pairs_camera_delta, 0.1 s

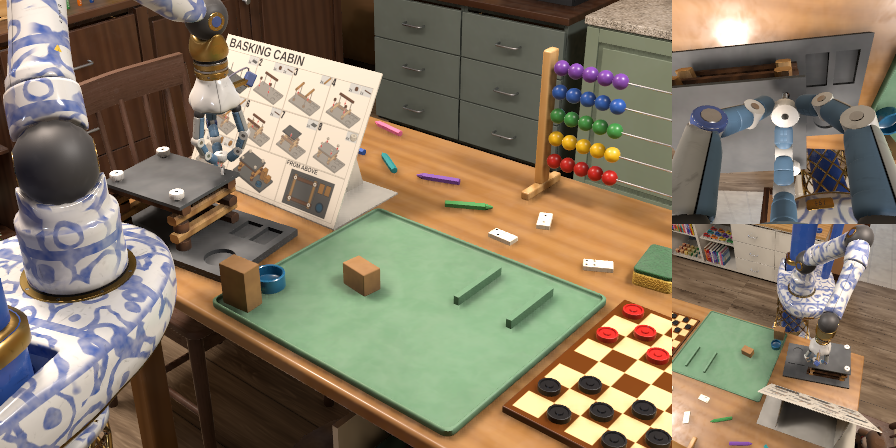R -211 -129 1671, 3 87 49, 34 45 -83, 21, tips 0 -18 147, 17 10 147, -15 8 146. Base. Camera 840, -4 -87 -48

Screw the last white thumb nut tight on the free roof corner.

position x=+0 y=+3 z=+1 rotation rx=+0.0 ry=-0.1 rz=+0.2 grip=-15 thumb thumb_x=+0 thumb_y=+7 thumb_z=-3 index index_x=-9 index_y=-7 index_z=-5 middle middle_x=+5 middle_y=-3 middle_z=-2 | base forward=+0 left=+0 turn_left=+0.0
